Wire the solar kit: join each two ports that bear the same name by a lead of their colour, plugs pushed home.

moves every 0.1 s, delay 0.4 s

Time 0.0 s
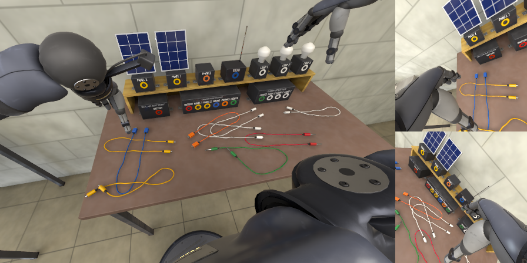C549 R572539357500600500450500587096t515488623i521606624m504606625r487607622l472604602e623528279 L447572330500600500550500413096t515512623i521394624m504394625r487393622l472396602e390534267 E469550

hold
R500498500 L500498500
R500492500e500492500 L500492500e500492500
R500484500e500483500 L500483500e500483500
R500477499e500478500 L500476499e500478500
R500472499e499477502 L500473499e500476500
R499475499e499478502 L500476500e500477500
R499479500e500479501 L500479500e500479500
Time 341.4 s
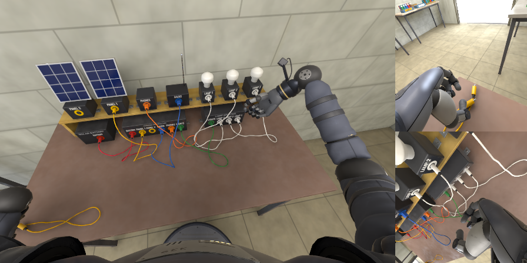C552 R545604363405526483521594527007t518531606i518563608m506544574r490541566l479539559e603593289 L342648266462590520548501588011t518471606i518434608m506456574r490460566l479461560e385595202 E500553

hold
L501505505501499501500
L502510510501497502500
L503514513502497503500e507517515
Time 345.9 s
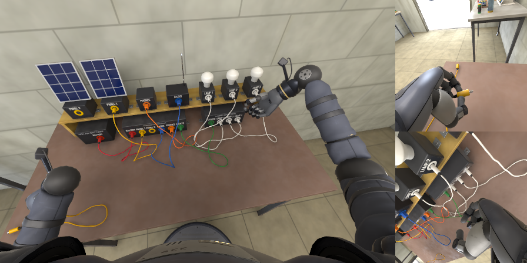C552 R545604363405526483521594527007t518531606i518563608m506544574r490541566l479539559e603594289 L377637293472589536580501560000t517464605i519443608m506455563r490457556l478458551e401616214 E500553

L541500526500518499500e539521513
L540500526500517499500e543519513
L540500527500517500500e542515513
L540500527500517500500e528510515
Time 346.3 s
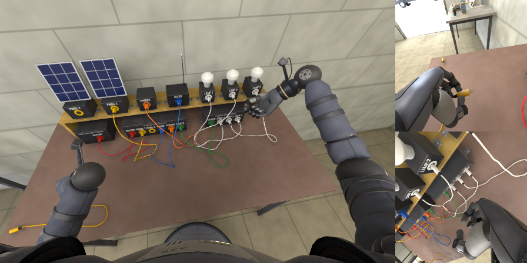C552 R545604363405526483521594527007t518531606i518563608m506544574r490541566l479539559e604594289 L398637306484590542594500535000t517464605i519443608m506455563r490457556l478458551e408622223 E500553

L541500527500517500500e513505518
L540500527500517500500
L539501527499517500500
L536504529499515499500e501502526
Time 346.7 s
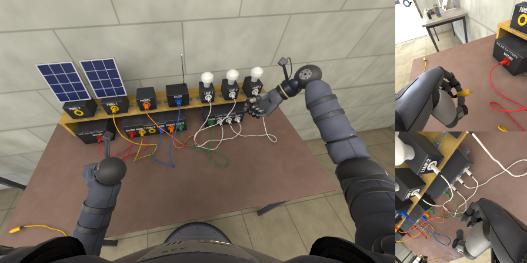C552 R545604363405526483521594527007t518531606i518563608m506544574r490541566l479539559e603593289 L413637316494590543599500513000t517464605i519443608m506455563r490457556l478458551e421628227 E500553

L532509531500510499500e502501529
L524515533500498500500e517502532
L518520535500487500500e532502536
L513523537500482500500e536499538
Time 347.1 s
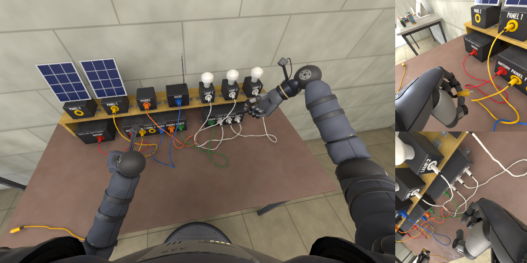C552 R545604363405526483521594527007t518531606i518563608m506544574r490541566l479539559e604594289 L431638328505590543599501488000t517464605i519443608m506455563r490457556l478458551e426630236 E500553

L510524537500481500500e534495539
L506523535500483500500e528491537
L503520532500487499500
L500514526
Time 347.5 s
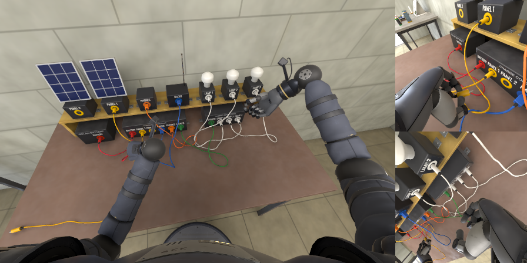C552 R545604363405526484521594527007t518531606i518563608m506544574r490541566l479539559e604593289 L441645343502590543600501495000t517464605i519443608m506455563r490457556l478458551e433630250 E500553

L498508519500499500500
L498503510
hold
hold
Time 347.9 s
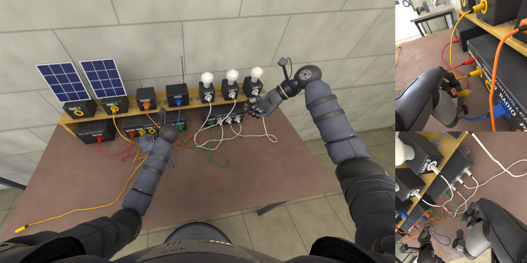C552 R545605363405526484521594527007t518531606i518563608m506544574r490541566l479539559e603594288 L443655359492591542598500518000t517464605i519443608m506455563r490457556l478458551e447627268 E500553

hold
hold
hold
L500500503499498494500e495498507
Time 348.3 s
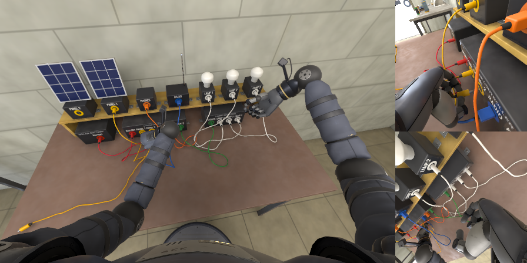C552 R545605363405526483521594527007t518531606i518563608m506544574r490541566l479539559e603594289 L443656362492591542599500517000t517464605i519443608m506455563r490457556l478458551e447626270 E500553

L500500506499495489500e493496512
L499500507499495489500e496495512
L499500507499496492500
L498500507
L498500508
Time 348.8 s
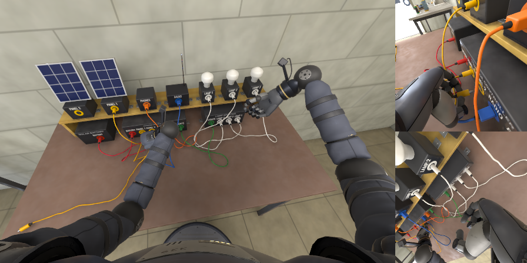C552 R545604363405526483521594527007t518531606i518563608m506544574r490541566l479539559e603594289 L443656362497591541598495519000t517464605i519443608m506455563r490457556l478458551e445625273 E500553

L499500507500500499500
L499500506
L499499505
hold
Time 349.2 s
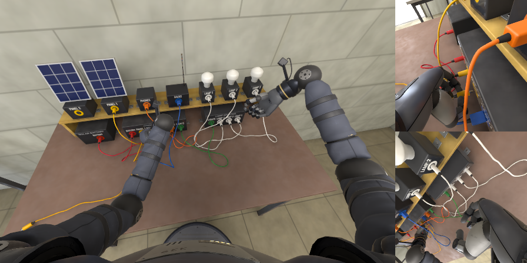C552 R545605363405526483521594527007t518531606i518563608m506544574r490541566l479539559e603594289 L443656365503592540596486524000t517464605i519443608m506455563r490457556l478458551e445623276 E500553

hold
hold
hold
L501500506499498500500
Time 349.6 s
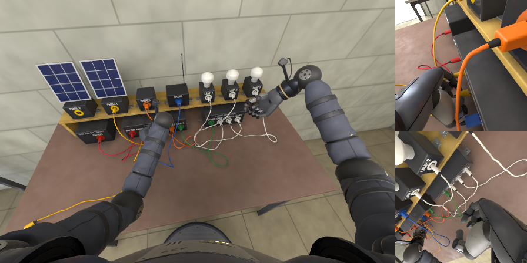C552 R545604363405526483521594527007t518531606i518563608m506544574r490541566l479539559e603594289 L442656367504592540596485524000t516464605i519443608m506455563r490457556l478458551e446623278 E500553

L502499509498496500500e500492516
L503498510e497492516
L502499510e496494511
L502499511e498494510
L502498513
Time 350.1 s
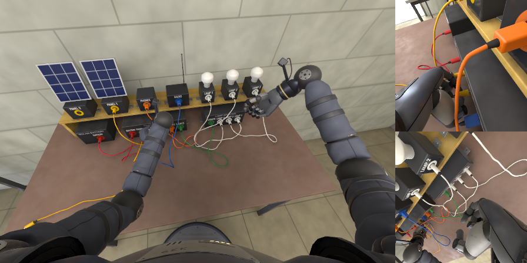C552 R545604363405526483521594528007t518531606i518563608m506544574r490541566l479539559e604594289 L442656368503592539595485527000t516464605i519443608m506455563r490457556l478458551e446621281 E500553

hold
L503498512
R501502503
R501502503
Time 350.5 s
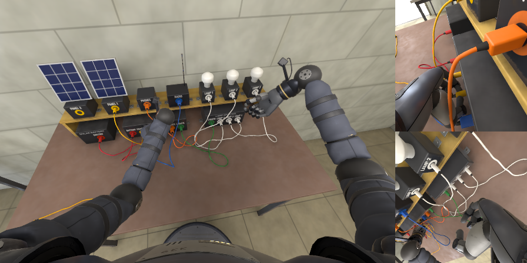C552 R545604363405526484521594528007t518531606i518563608m506544574r490541566l479539559e604594290 L443656370502593538595486529000t515463604i519442608m506455563r490457556l478458551e445620284 E500553

L503499511500501500500
R500502504 L501499504
L500500498500500500500
L501500497
hold
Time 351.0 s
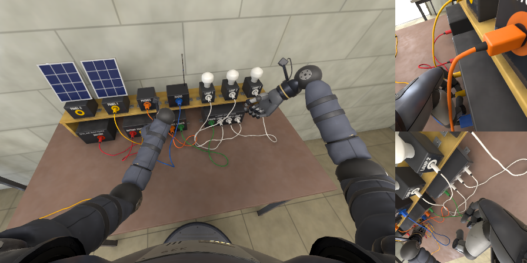C552 R545604363405526484521594528007t518531606i518563608m506544574r490541566l479539559e604594290 L443656370502593538595486529000t514462604i518442608m506455563r490457556l478458551e445620284 E500553

L502499506
L502499511t504481488
L501499507t503486493i503517490m500500502r500501502l500501501
L501500501t503497498i501505496m500501507r500502507l501501503
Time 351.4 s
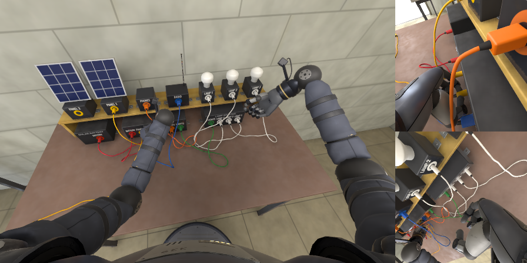C552 R545605363405526483521594527007t518531606i518563608m506544574r490541566l479539559e603594288 L442656368502593538594486530000t517463605i519442608m506455563r490457556l478458551e444621280 E500553

L500500500500501500500t502505501i499496499m500501507r500502506l501502507
Lt502506502i499495500m500500506l500501504
Lt502506502i499496500m500500502r500500502
Lt502506502i500497500m500500502r500500502l500500502
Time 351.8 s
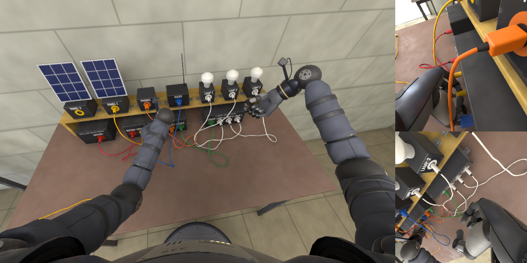C552 R545604363405526484521594528007t518531606i518563608m506544574r490541566l479539559e604594289 L443656369502593538594486530000t516463605i519442608m506456566r490459558l478459552e445620282 E500553

Lt502506502m500500502r500500502
Lt502507502m500500502r500500502
Lm500500502r500500502l501500501
Li499498501
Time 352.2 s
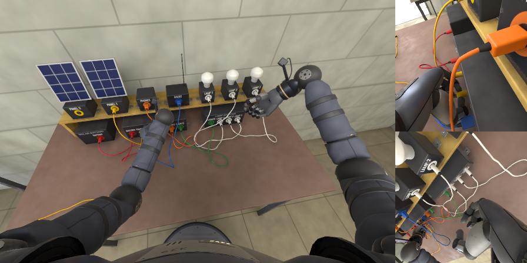C552 R545604363405526483521594528007t518531606i518563608m506544574r490541566l479539559e604594289 L442656368503593538595485529004t517466605i518438607m506456571r490459563l478460557e445621281 E500553

L502500503t502507502l500500501e486497506
Lt502508502e473493511
Lt502509503e469490513
Le471488514
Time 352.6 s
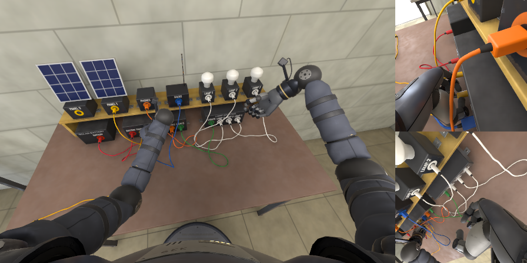C552 R545604363405526483521594528007t518531606i518563608m506544574r490541566l479539559e604594289 L442656368503593537594485529004t517467605i518438607m506456573r490460565l479461559e444621281 E500553

Le472486515
Lt502509502e474483515
Le476481516
Le479480516
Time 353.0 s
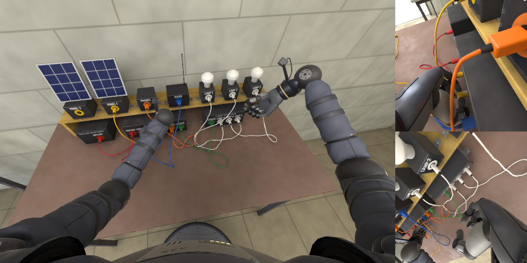C552 R545604363405526483521594528007t518531606i518563608m506544574r490541566l479539559e604594289 L442656368502593538595486529005t517467606i518437608m506456574r490459566l478461559e436618285 E500553

Lt502510502e481479517
Li499498501e482478517
Le486479516
Lt501510501
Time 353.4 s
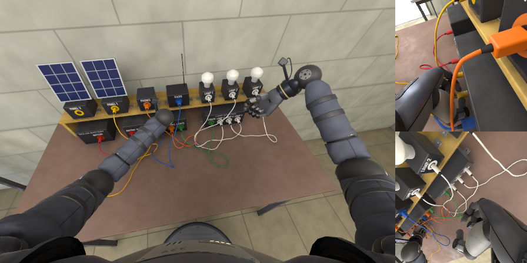C552 R545604363405526483521594528007t518531606i518563608m506544574r490541566l479539559e604594289 L442656368502593538595486529005t518467606i518437608m506456574r490459566l478461560e422610292 E500553

hold
hold
hold
Li499497501
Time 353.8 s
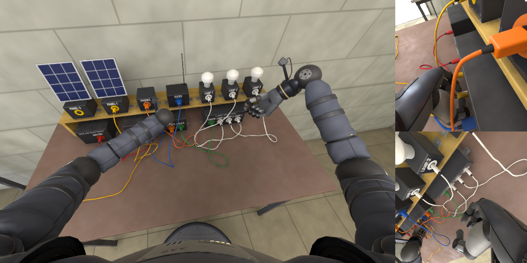C552 R545604363405526483521594527007t518531606i518563608m506544574r490541566l479539559e604594289 L442655368502593538595486529006t518468605i518438608m506456574r490459566l478461560e416603297 E500553

Lt502510501
hold
Lt502510502
Li499496501
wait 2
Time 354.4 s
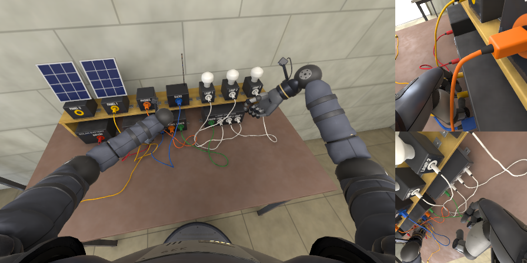C552 R545604363405526483521594528007t518531606i518563608m506544574r490541566l479539559e604593289 L442655368502593537594486530006t518468604i518438608m506456574r490459566l478461560e415603297 E500553

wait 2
Lt503510502
Le505503499
Le511511494
Le517517490
Li499496501e520519488
Le522519488
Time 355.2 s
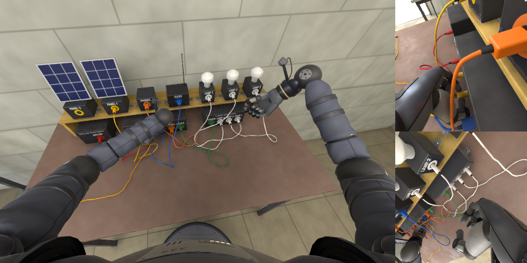C552 R545604363405526483521594528007t518531606i518563608m506544574r490541566l479539559e604593289 L442655368502593537595486529006t518468604i518438608m506456574r490459566l478461560e415603297 E500553

Lt499505501i500501500e522518487
Lt498503501e523516487
Lt497503501i500503499e525515487
L501503499t497501500e521511490
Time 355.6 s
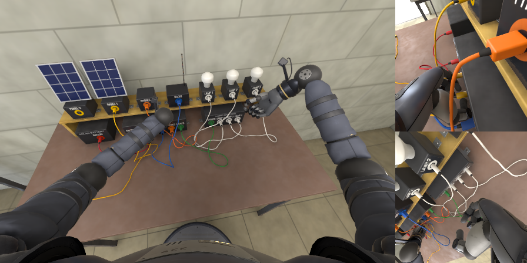C552 R545604363405526483521594527007t518531606i518563608m506544574r490541566l479539559e604594289 L443655369503593538594485529015t521475605i517435609m506456574r490459566l478461560e422611292 E500553

Lt497502501e511506495
Lt496500500i500501500
Lt496502502
Lt496500500
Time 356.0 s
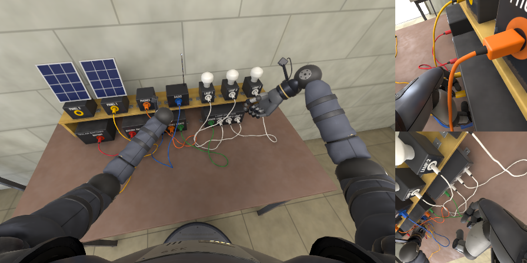C552 R545604363405526483521594527007t518531606i518563608m506544574r490541566l479539559e604593289 L443655369503593538594485529016t520477606i517436608m506456574r490459566l478461560e430615288 E500553

Lt496502501
Lt496499500
Lt496502501
L501501492499501501500t496500500
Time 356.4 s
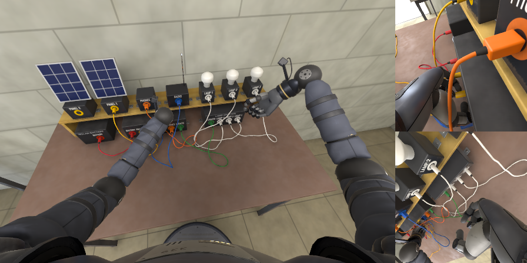C552 R545604363405526483521594527007t518531606i518563608m506544574r490541566l479539559e603593289 L442655369503592538594485529016t519478606i518437608m506456574r490459566l478461560e432617286 E500553

L501497480499502502500t496502501
L502489469499505502500t498499499
L504480461500509501500t501494500e487513471
L502475463500512501500t502498500i501503499e498516466
L498472472500516501500t502498500i500497500e501514470
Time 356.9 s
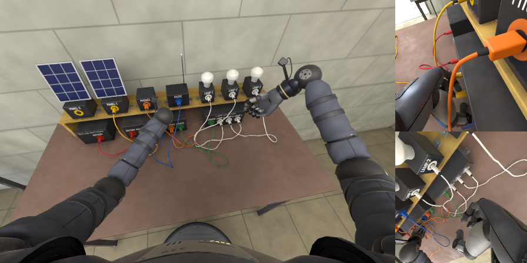C552 R545604363405526483521594527007t518531606i518563608m506544574r490541566l479539559e603593289 L442654367503593537595485529016t515478607i518437608m506456574r490459566l478461560e431618283 E500553

L496472483500518501500t502497500e493507480
L494474491500519501500
L494475494500519501500
L493475495500519501500
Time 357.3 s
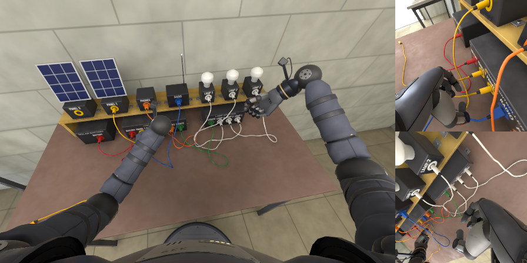C552 R545604363405526483521594527007t518531606i518563608m506544574r490541566l479539559e604594289 L444646352507593537598487515013t516475607i518438608m506456574r490459566l478461560e428624271 E500553

L493475495500519501500
L493475495501519500500
L492476495501519500500
L491479494500520500500e472490495
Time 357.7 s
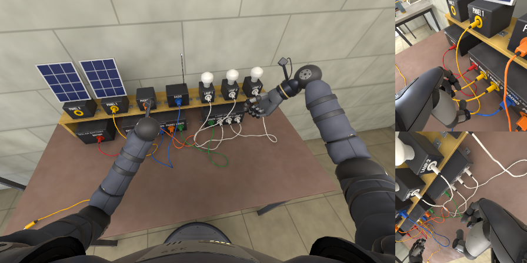C552 R545604363405526483521594527007t518531606i518563608m506544574r490541566l479539559e603593289 L442636348515593534599488490011t517472607i518434608m506456574r490459566l478461560e421624268 E500553

L489482492500520500500e471489491
L488484491501519500500e472489486
L486488489501519500500
L484492488501519500500
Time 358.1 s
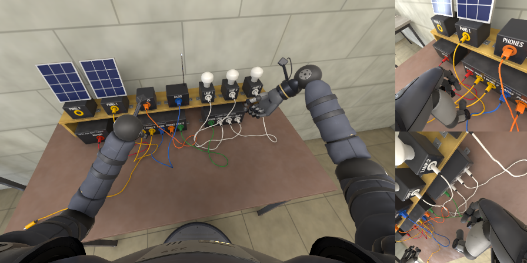C552 R545604363405526483520594527007t518531606i518563608m506544574r490541566l479539559e603594289 L438624345524593529590489459011t517472607i518434608m506456574r490459566l478461560e408620266 E500553

L482494487501519500500
L480497485501519500500
L479499484501519500500
L480499484501519500500
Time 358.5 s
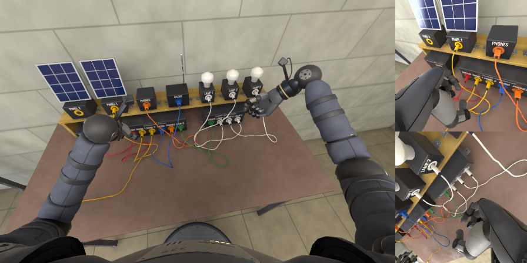C552 R545604363405526483521594527007t518531606i518563608m506544574r490541566l479539559e603594289 L433618341531593521575490434011t517472607i518434608m506456574r490459566l478461560e396615258 E500553

L480500484500519500500
L479501484500519500500
L479500484501519500500
L479500483501519500500
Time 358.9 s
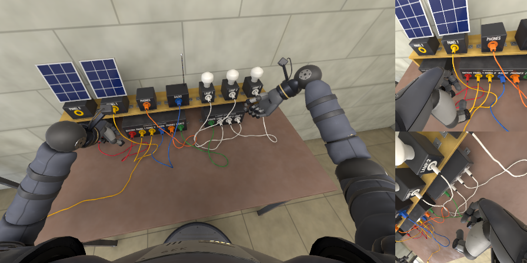C552 R545604363405526483521594527007t518531606i518563608m506544574r490541566l479539559e604594289 L425617334536592513553491416011t517472607i518434608m506456574r490459566l478461560e384608243 E500553

L480500483501519500500
L480500484501519500500
L480500484500519500500
L479500484500520499500
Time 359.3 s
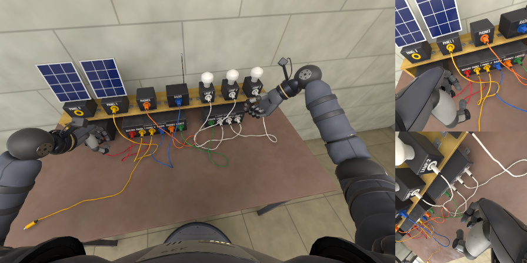C552 R545604363405526483521594527007t518531606i518563608m506544574r490541566l479539559e603594289 L416616327538592503527492404011t517472607i518434608m506456574r490459566l478461560e379601230 E500553

L479500484500520499500
L480500484501519500500
L480500483501519500500
L480500483500520500500
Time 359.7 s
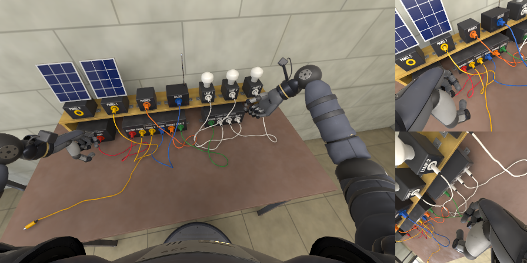C552 R545604363405526483521594527007t518531606i518563608m506544574r490541566l479539559e603594289 L407616319538592493499493400011t518472607i518434608m506456574r490459566l478461560e377597224 E500553

L480500484500520500500
L480500484500519499500
L480500484500519499500
L480500484500520500500
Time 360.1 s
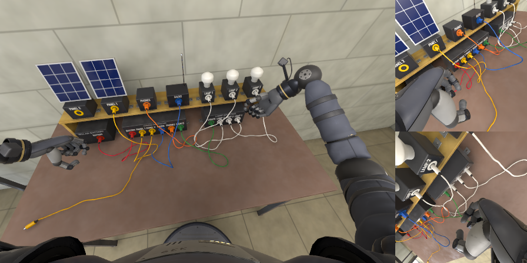C552 R545604363405526483521594527007t518531606i518563608m506544574r490541566l479539559e604594289 L399616313536592485474494404011t517472607i518434608m506456574r490459566l478461560e376595222 E500553

L480500484500520500500
L480500484500519500500
L480500483500519499500e491485505
L480500483500519499500e487475503
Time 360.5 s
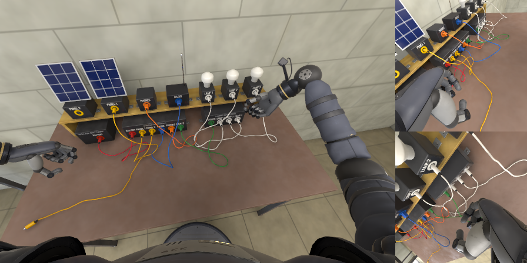C552 R545604363405526483521594527007t518531606i518563608m506544574r490541566l479539559e604593289 L389616305530592475444495417011t517472607i518434608m506456574r490459566l478461560e373591224 E500553

L480500483500520500500e485468502
L480500483500520500500e485466504
L481500484499519499500e489473506
L481500484499519499500e494486508
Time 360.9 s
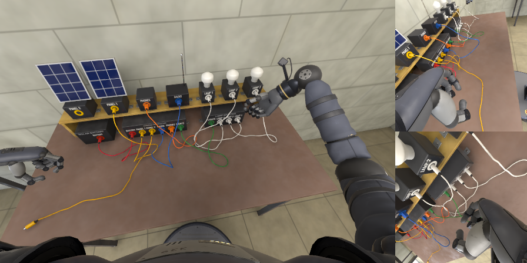C552 R545604363405526483521594527007t518531606i518563608m506544574r490541566l479539559e603594289 L380616297523592468423496436011t517472607i518434608m506456574r490459566l478461560e369584226 E500553

L481501484500519500500
L481503484500519500500
L483504485500519500500
L485507487499520499500
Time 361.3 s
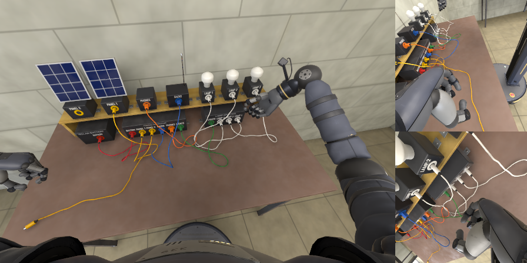C552 R545604363405526483521594527007t518531606i518563608m506544574r490541566l479539559e603593289 L372616291514592463409497458011t517472607i518434608m506456574r490459566l478461560e364574227 E500553

L487511489499520499500
L488514490500519500500
L490517491500519500500
L492520492499519500500e496485512
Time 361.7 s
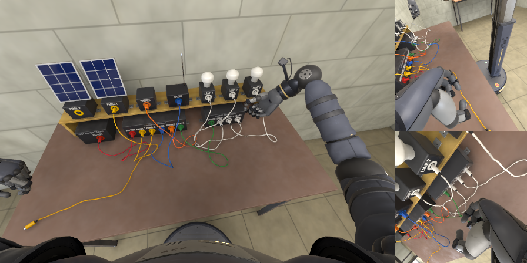C552 R545604363405526483521594527007t518531606i518563608m506544574r490541566l479539559e604593289 L363618283503592460401498489011t517472607i518434608m506456574r490459566l478461560e363570231 E500553

L494522495499519500500
L495525496500520499500
L495525495500519499500
L494525494500519500500
